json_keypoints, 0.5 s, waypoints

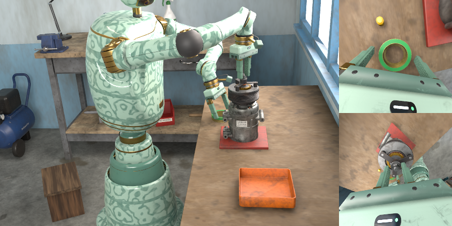R 522 -80 278, -1 -1 -100, -55 -84 1, 32. L 405 105 36, 33 -10 -94, -31 -95 0, 110. Base. Camera 680 -1615 797, -27 88 -40, 96 26 -7
{"right": {"points": [523.3, -79.6, 398.3, 536.7, -58.6, 278.0, 508.1, -102.1, 278.5]}, "left": {"points": [365.7, 117.3, 148.7, 385.4, 43.2, 35.9, 425.2, 166.6, 36.4]}, "base": [0.0, 0.0, 0.000]}

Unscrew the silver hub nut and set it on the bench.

{"right": {"points": [523.3, -79.5, 398.2, 547.9, -84.7, 278.1, 496.5, -76.9, 278.4]}, "left": {"points": [394.4, 107.8, 229.6, 385.3, 42.6, 110.2, 425.1, 166.0, 110.2]}, "base": [0.0, -0.1, 0.000]}
